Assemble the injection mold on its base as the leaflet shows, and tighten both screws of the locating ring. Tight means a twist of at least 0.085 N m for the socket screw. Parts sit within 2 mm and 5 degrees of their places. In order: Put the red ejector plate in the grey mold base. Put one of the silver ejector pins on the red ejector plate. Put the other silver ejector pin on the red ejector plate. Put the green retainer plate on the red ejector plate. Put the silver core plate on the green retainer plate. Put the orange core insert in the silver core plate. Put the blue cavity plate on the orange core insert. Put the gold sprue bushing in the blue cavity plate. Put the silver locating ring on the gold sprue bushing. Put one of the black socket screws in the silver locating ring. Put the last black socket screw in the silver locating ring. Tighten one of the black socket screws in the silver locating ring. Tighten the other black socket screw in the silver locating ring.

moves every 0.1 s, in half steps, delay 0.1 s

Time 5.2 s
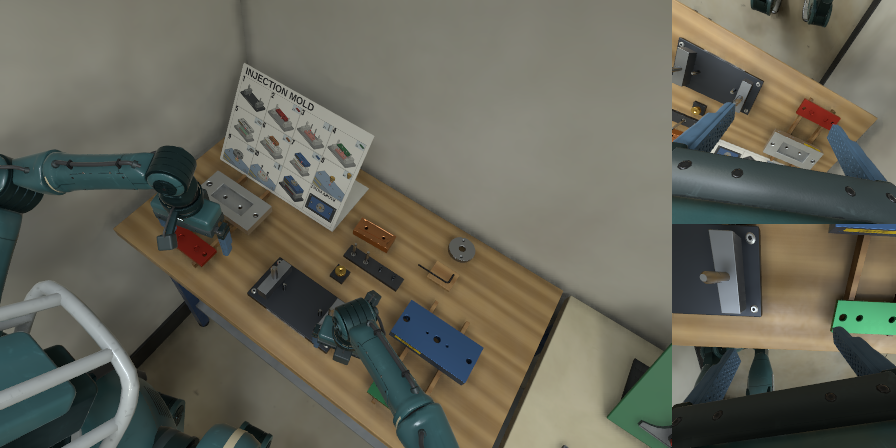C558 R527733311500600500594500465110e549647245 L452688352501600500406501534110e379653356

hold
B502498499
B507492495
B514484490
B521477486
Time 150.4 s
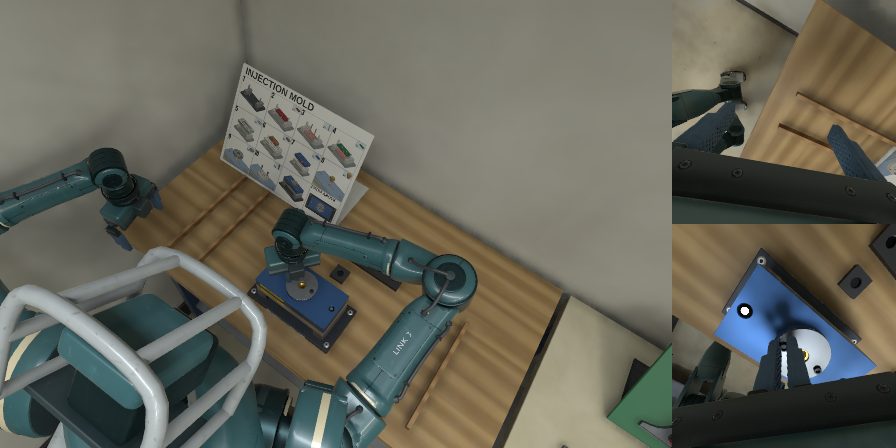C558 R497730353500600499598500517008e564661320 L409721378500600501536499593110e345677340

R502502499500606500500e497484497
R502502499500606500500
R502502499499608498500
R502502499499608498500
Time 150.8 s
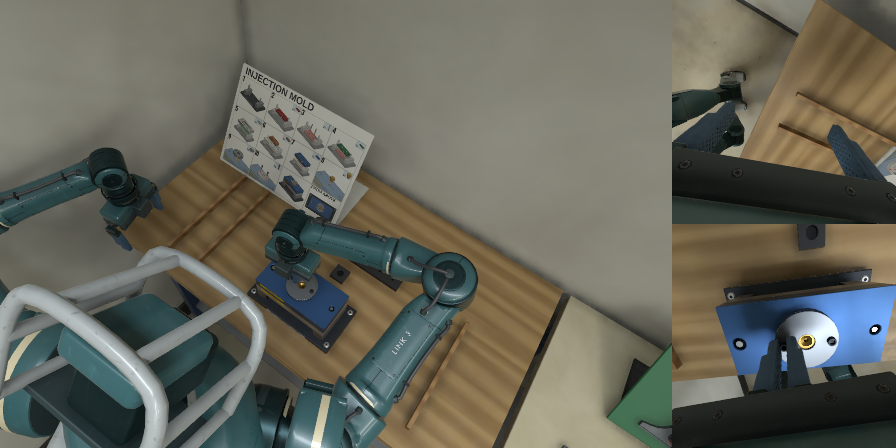C558 R497730353500600500581500442008e563658320 L409721378500600501536499593110e345677340

R502502499499608498500e493482498
R502502499500606500500
R502502499500600500500
R502502499499562498500
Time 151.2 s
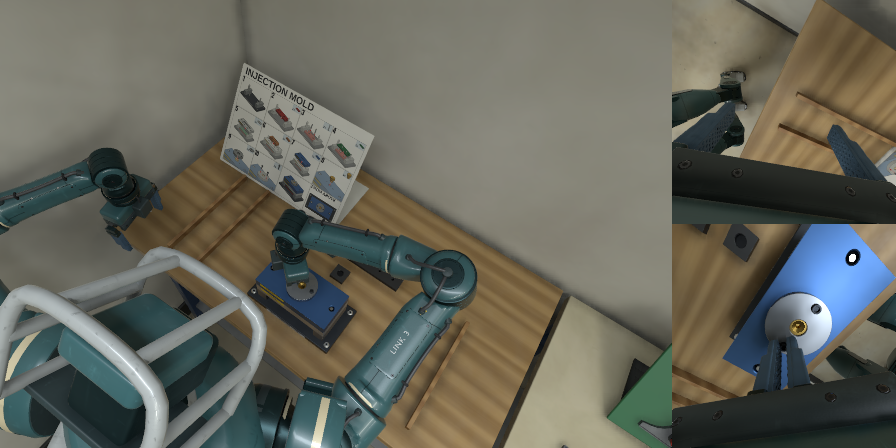C558 R497730353500600500515500401008e562655319 L409721378500600501536499593110e345677340

R502502499499516498510
R502502499500460500506e499504503
R500500500501416502500
R498500501500396500500
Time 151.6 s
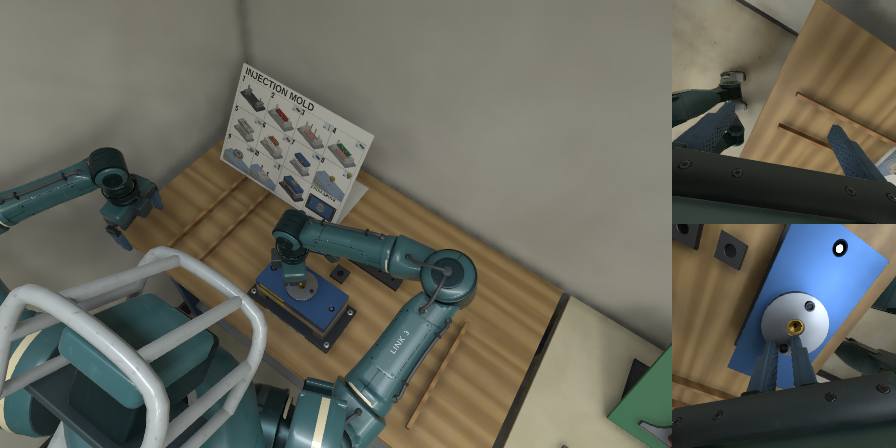C558 R498730353500600499518499402014e562655319 L409721378500600501536499593110e345677340

R498500501500392500500e503512503
R501500502500392500500
R501500502500392500500
R500500500500392500500e503512501
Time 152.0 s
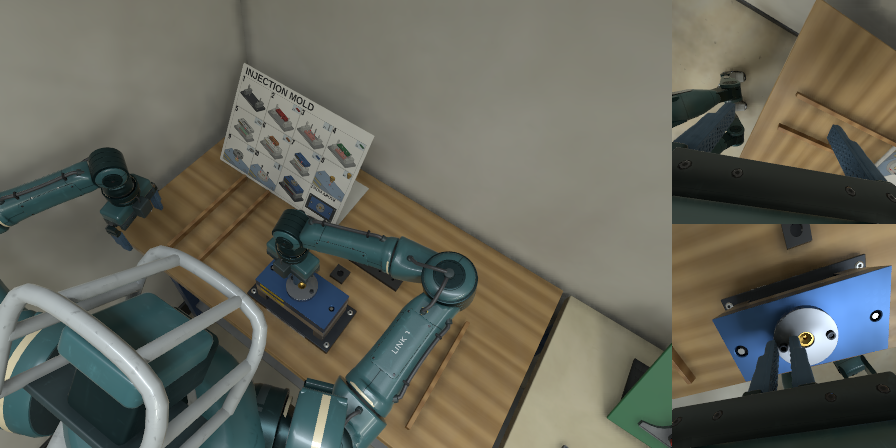C558 R498730353500600500583500444014e563658320 L409721378500600501536499593110e345677340

R500500500500392500500
R500500500500392500500
R500500500500394500500e503510501
R500500500500394500500
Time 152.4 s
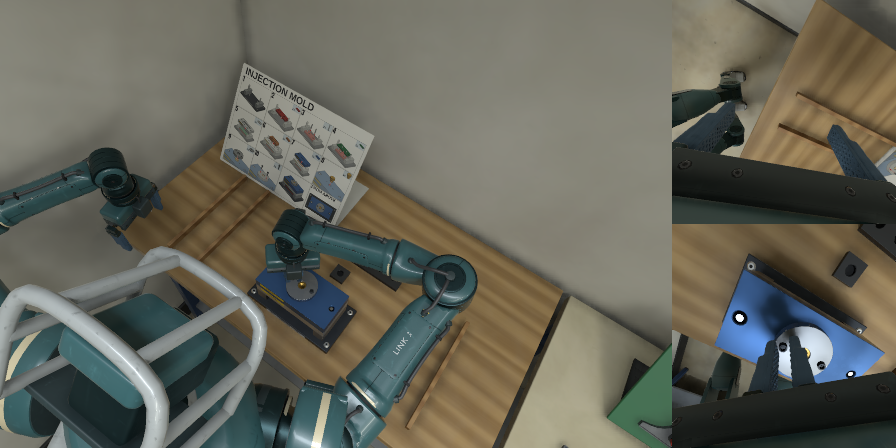C558 R498730353500600500598500521014e564661320 L409721378500600501536499593110e345677340

R500500500500392500500
R500500500498392501500e503510501
R500500500500394500500
R500500500500394500500
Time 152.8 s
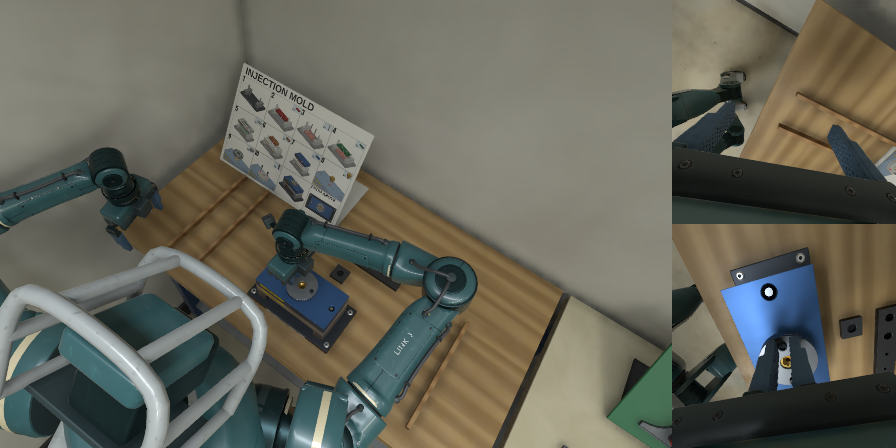C558 R498730353500600499553501585014e564663321 L409721378500600501536499593110e345677340

R500500500500392500500e503510501
R500500500500394500500
R500500500500394500500
R500500500500394500500e504506499
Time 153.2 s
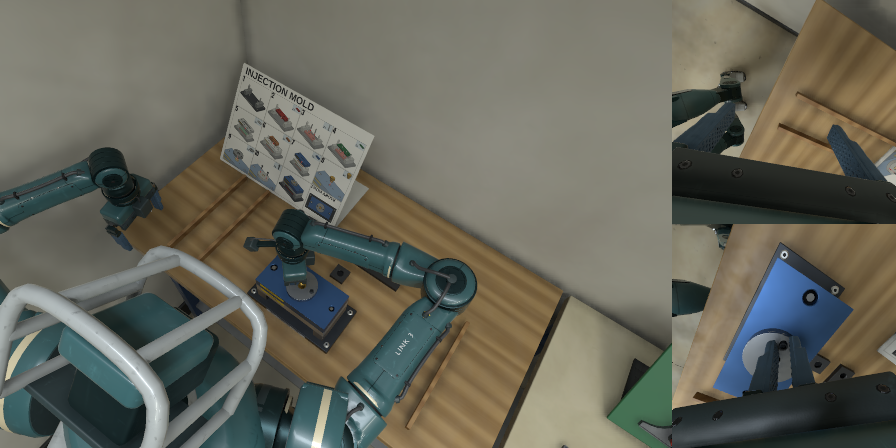C558 R498730353500600499477501597014e565666321 L409721378500600501536499593110e345677340

R500500500500392500500
R500500500500392500500
R500500500500392500500e504506499
R501500502501394502500
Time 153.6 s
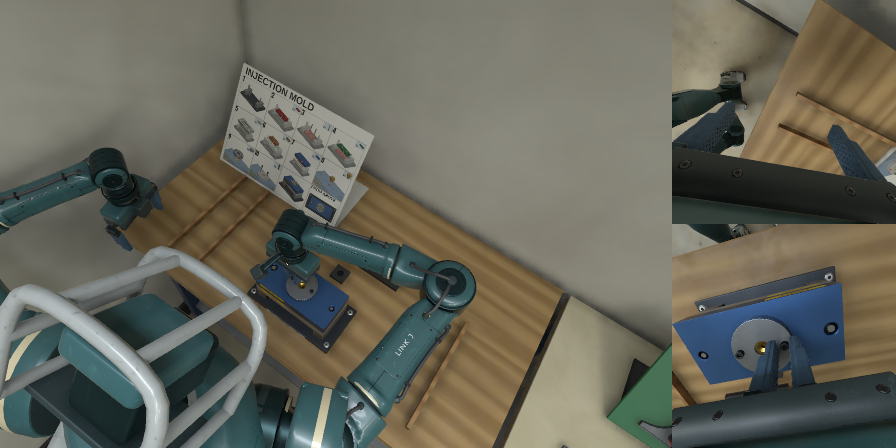C558 R498730353500600499414501551014e565668321 L409721378500600501536499593110e345677340

R500500500500392500500
R500500500500392500500e499508503
R500500500500394500500
R500500500500394500500
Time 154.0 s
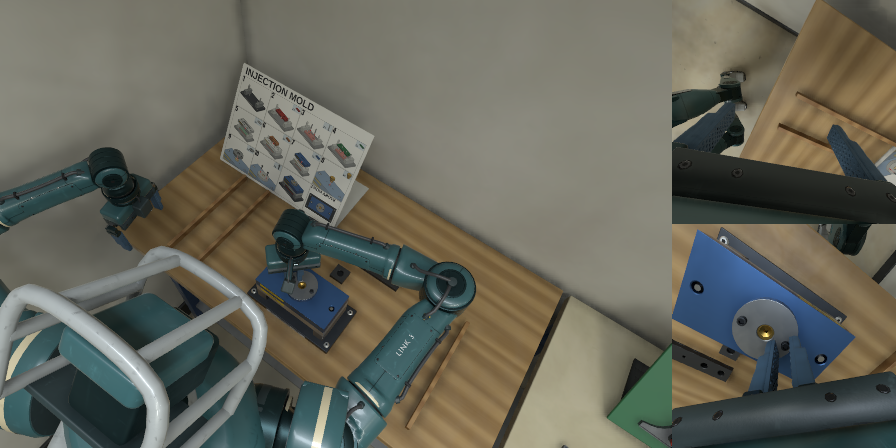C558 R498730353500600499404500473014e565669321 L409721378500600501536499593110e345677340

R500502500500400500486e500502500
R500500500500436500500
R500498500500476500500
R503498501500496500500
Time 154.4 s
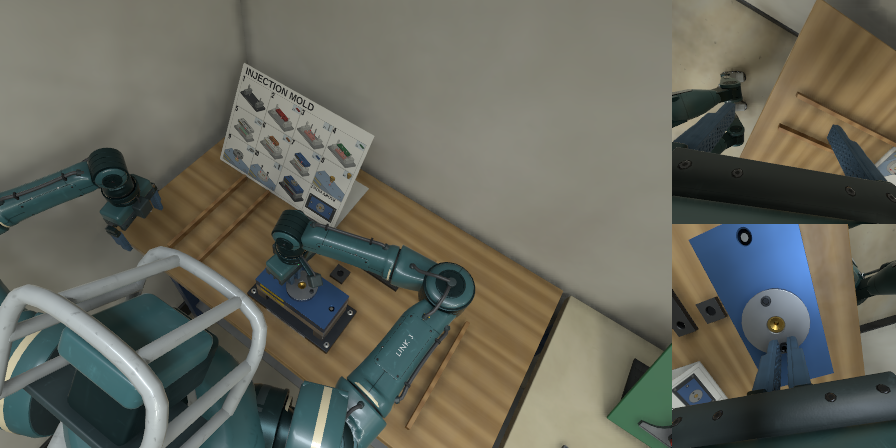C558 R497730353500600499434500425009e565670321 L409721378500600501536499593110e345677340

hold
hold
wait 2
R503498501500546500500
R503498501500590500500
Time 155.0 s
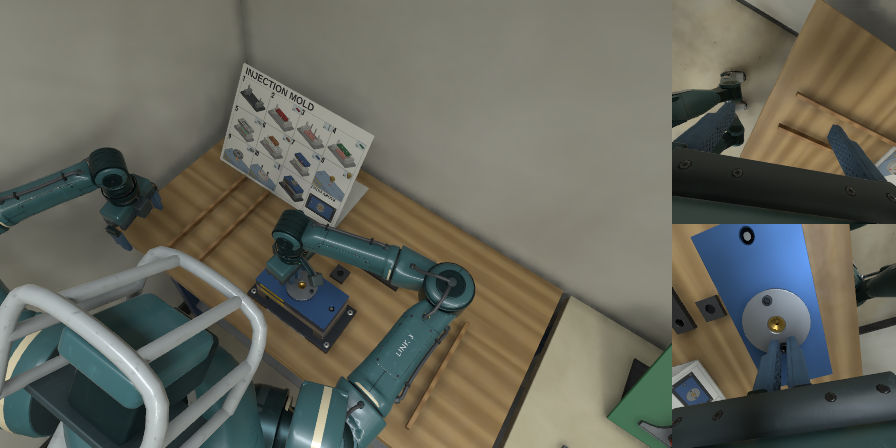C558 R497730353500600499432500426008e566670321 L409721378500600501536499593110e345677340

R503498501500608500500
R503498501500608500500e499488498
R503498501499612498500
R503498501499612498500
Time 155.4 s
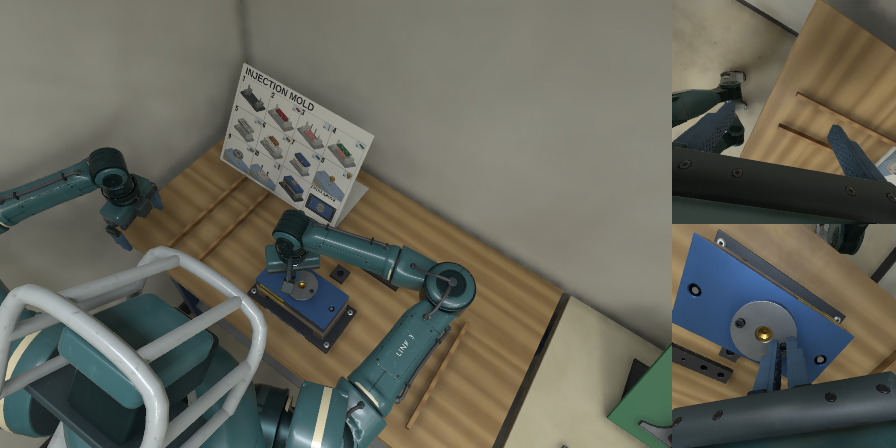C558 R497730353500600499400499495008e566670321 L409721378500600501536499593110e345677340

R503498501499610498500e501488497
R503498501501610497500
R503498501499610498500
R503498501500610500500e499488498
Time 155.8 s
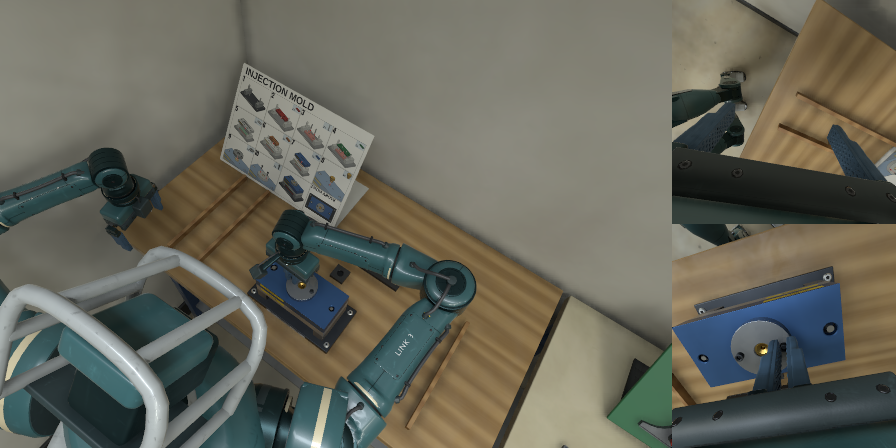C558 R497730353500600499427500568008e565668321 L409721378500600501536499593110e345677340

R503498501500612500500
R503498501499610498500
R504498501499610498500e496486499
R504498501499610498500
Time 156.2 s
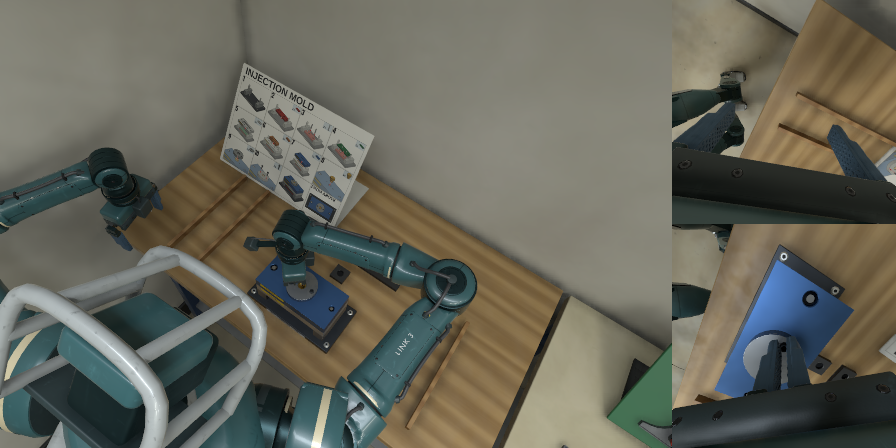C558 R497730353499600499498501600008e565666321 L409721378500600501536499593110e345677340

R504498501499610498500
R504498501499610498500e497488499
R503498501499610498500
R503498501499610498500e494484500
